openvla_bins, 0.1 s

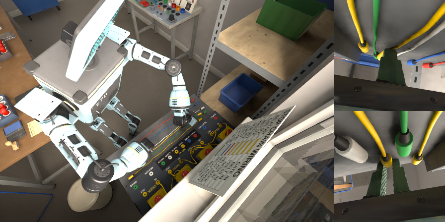R -234 350 919, -58 75 31, 65 66 -39, 12. L 204 31 1092, 59 -13 80, -65 -66 38, 0. Base. Camera 983, -1 -50 -87

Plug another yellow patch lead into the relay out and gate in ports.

128 128 128 128 128 128 1 128 127 126 127 128 129 44 128 128 128
